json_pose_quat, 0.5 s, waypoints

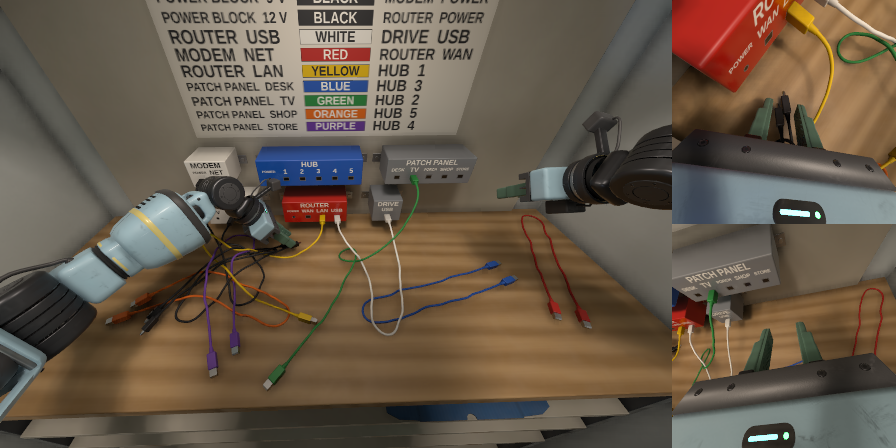R 588 -351 221, 76 8 -64, 10 -100 -1, 34. L 653 128 36, 22 -51 -83, -91 -42 2, 31. Base. Head 0 40. Camera 186 0 479, 76 0 -64, 0 -100 0
{"right": {"position": [0.588, -0.351, 0.221], "rotation": [0.025, -0.905, -0.042, -0.422], "gripper": 0.034}, "left": {"position": [0.653, 0.128, 0.036], "rotation": [0.164, 0.807, -0.513, 0.242], "gripper": 0.031}, "base": [0.000, 0.000, 0.000], "head": [0.000, 0.701]}

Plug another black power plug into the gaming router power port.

{"right": {"position": [0.588, -0.351, 0.222]}, "left": {"position": [0.654, 0.119, 0.033], "rotation": [0.137, 0.860, -0.419, 0.257], "gripper": 0.020}}
